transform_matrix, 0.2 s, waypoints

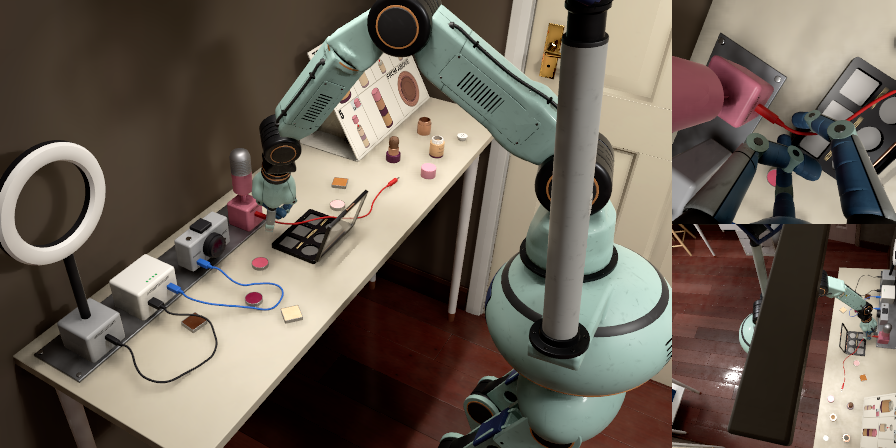R 569 68 180, 29 -17 -94, -96 -6 -28, 29, tips 0 29 102, 17 9 147, -16 10 147. Base. Camera -201 1034 1084, 42 -68 -60, -85 -53 0
matrix: 0.010 -0.958 0.286 0.569 -0.983 -0.062 -0.172 0.068 0.182 -0.279 -0.943 0.180; gripper: 0.029; thumb: 0.000 0.029 0.102; index: 0.017 0.009 0.147; middle: -0.016 0.010 0.147
base: 0.000 0.000 0.000

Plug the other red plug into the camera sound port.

matrix: 0.006 -0.959 0.285 0.566 -0.983 -0.058 -0.173 0.068 0.182 -0.279 -0.943 0.188; index: 0.017 0.009 0.146; middle: -0.016 0.010 0.146
